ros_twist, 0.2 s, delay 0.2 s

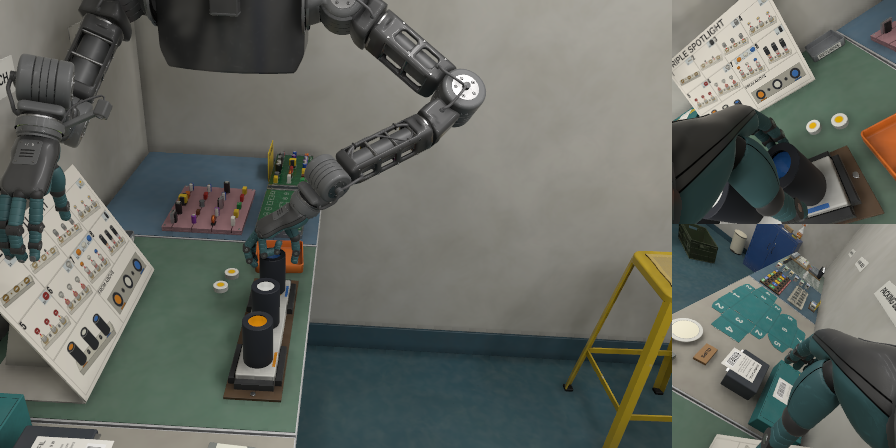R 679 -161 1163, 0 0 -100, 100 0 0, 96, tips 15 -12 123, 21 106 124, 4 106 125, -13 107 122. L 354 134 932, 0 0 -100, -17 98 0, 69, tips 15 -5 125, 24 -88 126, 6 -89 125, -10 -40 66. Base. Camera 1442 264 1626, -88 0 -48, -3 100 5

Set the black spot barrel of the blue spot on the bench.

right_twist: {linear: {x: 0.000, y: 0.000, z: 0.000}, angular: {x: 0.00, y: 0.00, z: 0.00}}
right_gripper: {position: 0.096}
right_thumb: {thumb_x: 0.000, thumb_y: 0.000, thumb_z: 0.000}
right_index: {index_x: 0.000, index_y: 0.000, index_z: 0.000}
right_middle: {middle_x: 0.000, middle_y: 0.000, middle_z: 0.000}
right_ring: {ring_x: 0.000, ring_y: 0.000, ring_z: 0.000}
left_twist: {linear: {x: 0.001, y: -0.002, z: -0.001}, angular: {x: 0.00, y: -0.01, z: -1.92}}
left_gripper: {position: 0.069}
left_thumb: {thumb_x: 0.000, thumb_y: 0.000, thumb_z: 0.000}
left_index: {index_x: 0.000, index_y: 0.000, index_z: 0.000}
left_middle: {middle_x: 0.000, middle_y: 0.000, middle_z: 0.000}
left_ring: {ring_x: 0.000, ring_y: 0.000, ring_z: 0.000}
cmd_vel: {linear: {x: 0.000, y: 0.000}, angular: {z: 0.00}}
